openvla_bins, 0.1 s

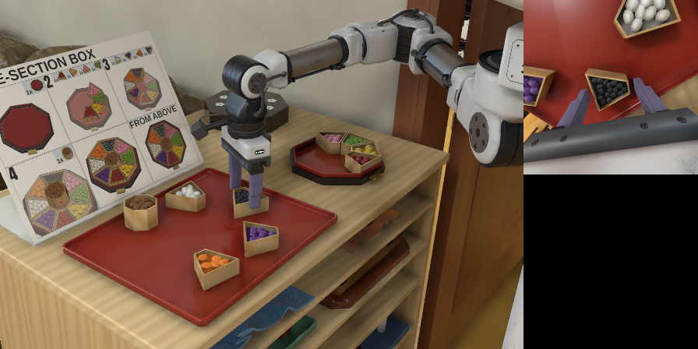R -31 32 1222, -2 89 46, -46 -42 79, 72. Base. Camera 630, 1 -89 -46

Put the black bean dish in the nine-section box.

128 128 128 128 128 128 167 128 128 128
